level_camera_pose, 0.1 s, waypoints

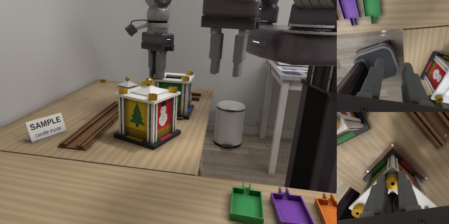R -29 181 911, 0 100 0, -69 0 72, 20. L 112 97 562, 0 100 0, -90 0 44, 32. Base. Camera 314, 1 32 95, 100 -3 0
R493545478500600500431500572020 L528524390500600500410500544032 B500500500

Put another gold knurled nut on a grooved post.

R493545478500600500417500556030 L528524390499600500410499545032
